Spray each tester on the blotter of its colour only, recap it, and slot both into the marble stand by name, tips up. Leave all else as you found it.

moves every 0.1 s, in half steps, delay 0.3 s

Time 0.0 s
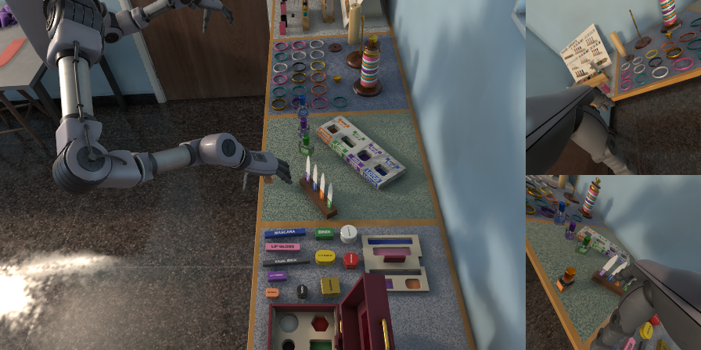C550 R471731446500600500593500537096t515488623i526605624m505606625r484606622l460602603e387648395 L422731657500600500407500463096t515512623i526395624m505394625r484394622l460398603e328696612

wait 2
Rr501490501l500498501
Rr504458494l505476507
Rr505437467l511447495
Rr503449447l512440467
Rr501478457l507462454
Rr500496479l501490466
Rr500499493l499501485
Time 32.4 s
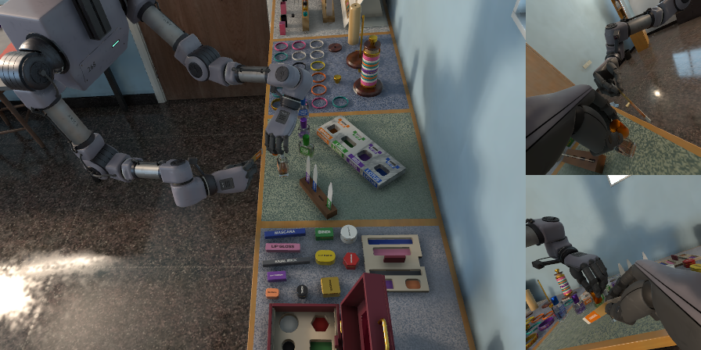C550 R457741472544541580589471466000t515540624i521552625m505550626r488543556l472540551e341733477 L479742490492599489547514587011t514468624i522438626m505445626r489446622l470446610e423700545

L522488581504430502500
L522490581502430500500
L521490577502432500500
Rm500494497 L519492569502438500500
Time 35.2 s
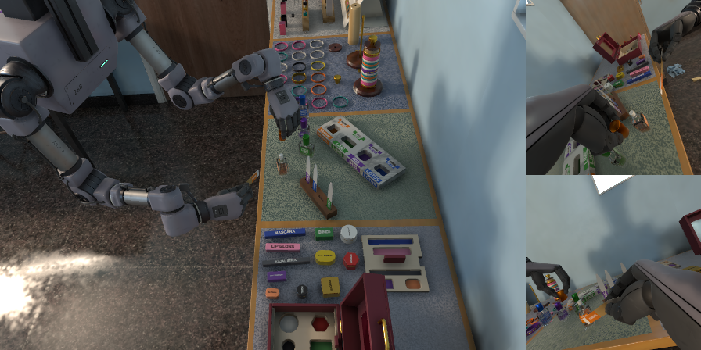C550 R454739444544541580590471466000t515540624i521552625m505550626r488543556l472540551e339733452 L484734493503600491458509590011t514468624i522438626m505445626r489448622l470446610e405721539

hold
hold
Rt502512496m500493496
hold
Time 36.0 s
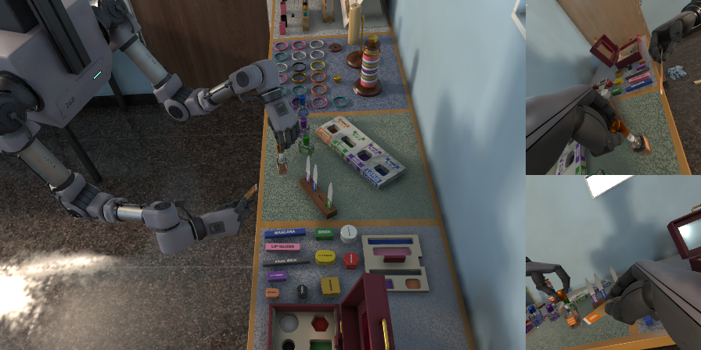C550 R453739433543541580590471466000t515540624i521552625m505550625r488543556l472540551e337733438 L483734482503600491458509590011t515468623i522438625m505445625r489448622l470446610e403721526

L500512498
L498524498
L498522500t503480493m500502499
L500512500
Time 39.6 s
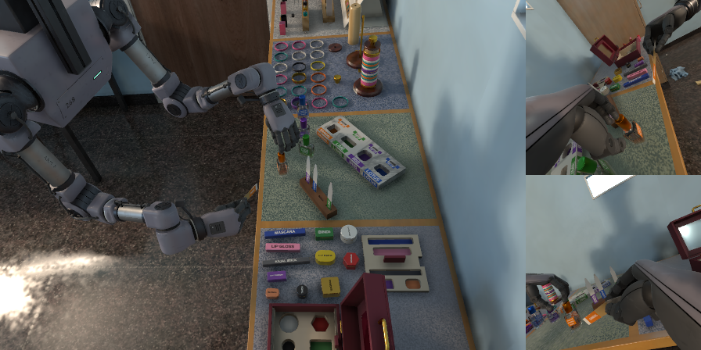C550 R454739433544541580590471466000t515540623i521552625m505550625r488543556l472540551e337732438 L482741488505599487458514590034t515477624i523427625m505429625r487429622l467428610e399726535

Li499505501
Li499506501
L488532505
L492524505506500504500i499507500
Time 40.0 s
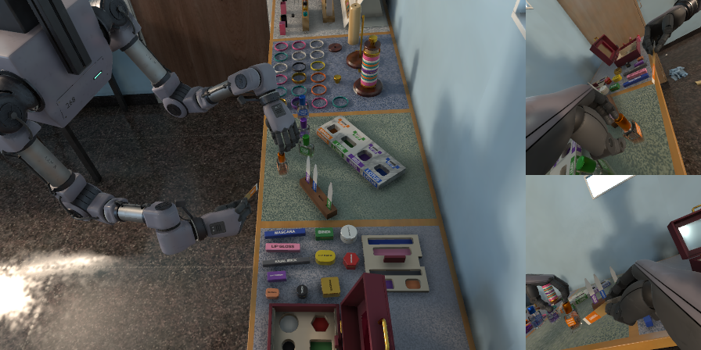C550 R454739433544541580590471466000t515540623i521552625m505550625r488543556l472540551e337733438 L481741488505599487458514590034t515477624i523427625m505429625r487429622l467428610e398726535

L494514502504500502500
L498502502504500500500
L500492498504500498500i499506499
L503490488504500500500
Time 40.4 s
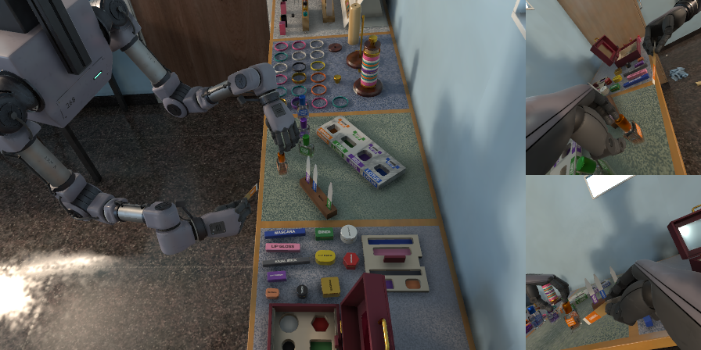C550 R454739433544541580590471466000t515540623i521552625m505550625r488543556l472540551e337733438 L481740488505599486458514589033t515477624i523428626m505429625r487429622l467428610e398726535

L504492476506500502500i500501500
L506498468508500503500i500497500
L504502468508500503500i500496500
L501514480
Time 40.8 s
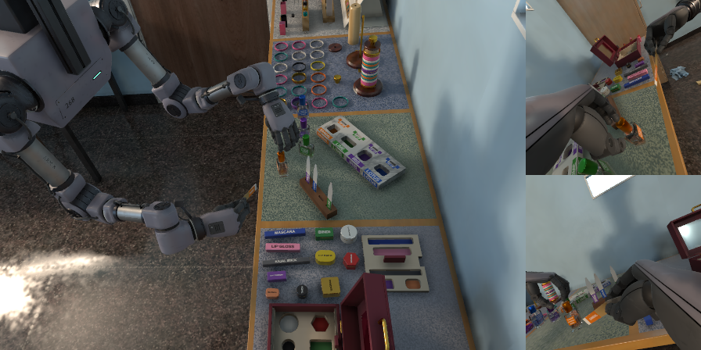C550 R453739434543541580590471466000t515540623i521552625m505550625r488543556l472540551e337733438 L482739487505599488458513590030t515477624i522434625m505429625r487429622l467428610e399725534

L499524492t500498500i500502500m500502500r500502500l500501500
L500530500t500495500i500504500m500505500r500505500l501504500
L500524502t500495500i500504500m500505500
L500516500t500495500i500504500m500505500r500505500l501505500
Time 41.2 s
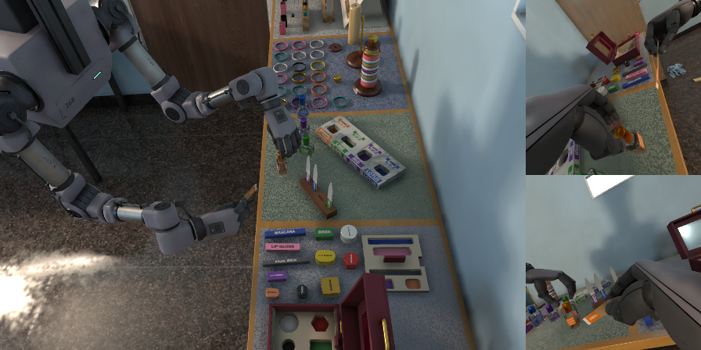C550 R453739433544541580590471466000t515540623i521552625m505550625r488543556l472540551e337733438 L482742482503600492457509590032t515477624i522431625m505430625r487429622l467428610e400723526

Lt500496500i500504500m500505500r500505500l501506500
L500502500t500496500i500504500m500505500r500505500l501506500
Lt500501500i500505500m500505500r500505500l501506500
Lt500501500i500499500m500505500r500505500l501507499
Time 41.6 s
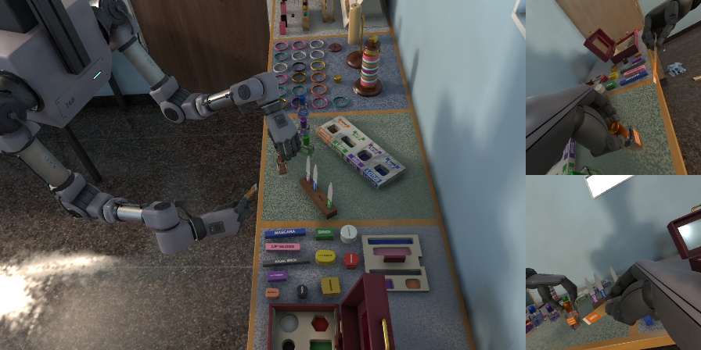C550 R453739433543541580590471466000t515540623i521552625m505550625r488543556l472540551e337733438 L482745482503600492458509590021t515471624i522436625m505435625r488435622l468433610e399724526

Li500499500m500506500r500505500l501507499
Lt500497500i500501500m500501500r500505500l501504500
Lt501490498i499506499m500501499
Lt501484496i499509498m500502498
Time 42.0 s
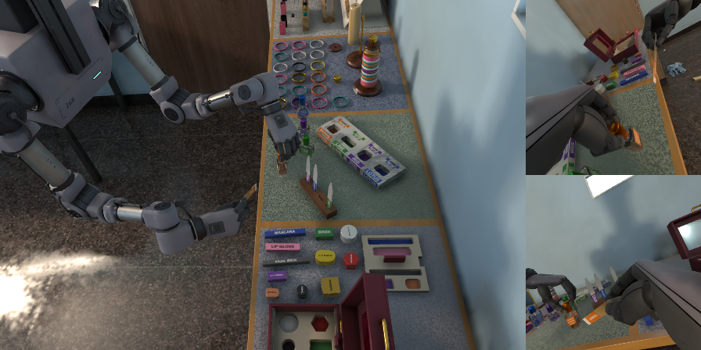C550 R453739433543541580590471466000t515540623i521552625m505550625r488543556l472540551e337733438 L482745482503600492458509590019t515473625i522437625m505441626r488442622l470443609e399724526

Rt502512496m500494496 Lt502484495i499508497m500505497
Lt502483495i499510497m500506497
R502498498498500500500 L502494502t502484495
R506494494492500503500 L502482506
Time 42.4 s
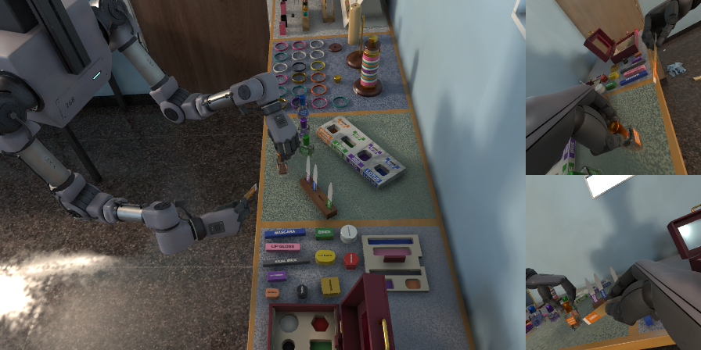C550 R453739433543541580590471466000t515540623i521552625m505550625r488543556l472540551e337733438 L482745482503600492458509590015t514469624i522439626m505441626r489445622l470444610e399724526

R513482485482498505500 L507458514
R522472476473496510500 L514436525
R530460466461494513500 L523420536t502484494i499511496
R535456461455494515500 L531416546500496500500t503481493i499512495m500507497
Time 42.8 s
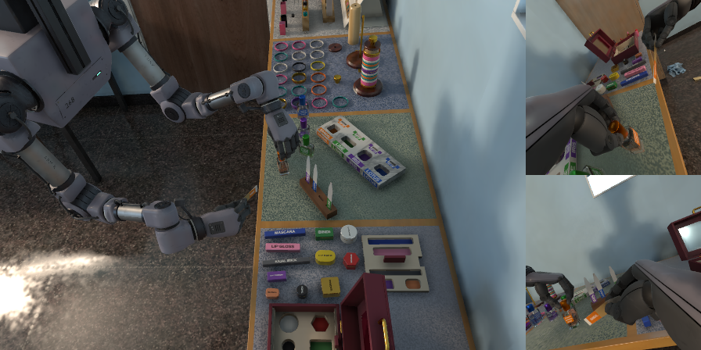C550 R454739432543544579590471467000t515540624i521552625m505550625r488543556l472540551e338732438 L482743483503600492457509590014t514469624i522438626m505441625r489445622l470444610e399724527

R535454457451494517500 L546408559500492500500t503479493i499514495
R535456459449494518500 L561406568500488500500t503478492
R537456461449494518500 L575412575500482500500
R537456459449494518500 L584424576500478500500
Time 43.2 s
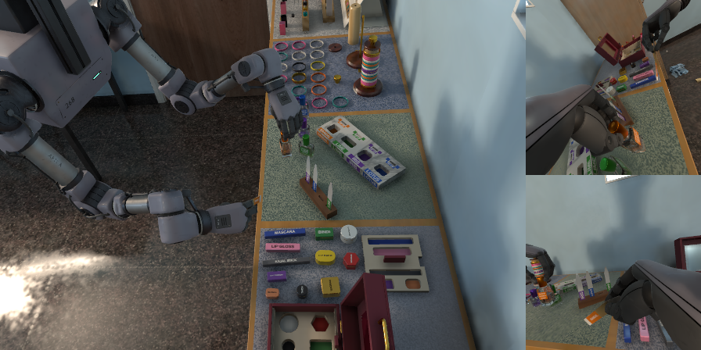C550 R460731424533571562594473480000t515540624i521552625m505550625r488543556l472540551e353727435 L489725492504600492455509589014t514469624i522439625m505441625r489445622l470444610e411719534

R535458459451494517500 L585452568498476500500
R533458462451494515500 L582478560498476500500
R534458464451494515500 L582508556500476500500
R532464468455494515500 L578532551500478498500
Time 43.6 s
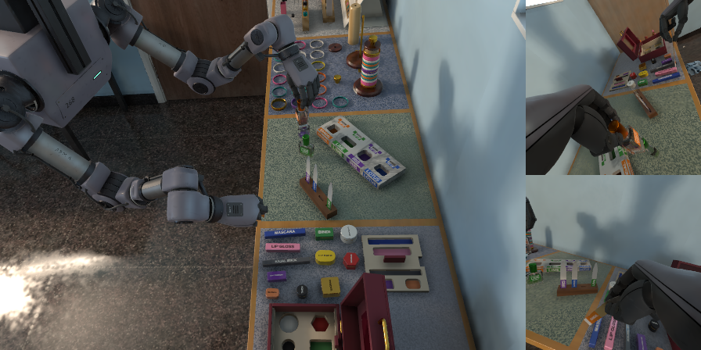C550 R466724416523590538597478492000t515540624i521552625m505550625r488543556l472540551e366721435 L503710506505600493445509583014t514468624i522438626m505441625r489445622l470444610e422710543

R524472472465496513500 L571560545500478498500
R515482481474498508500 L563578542500480498500
R507492491 L546582531502486498500
R504496498496500502500 L529576520502490498500
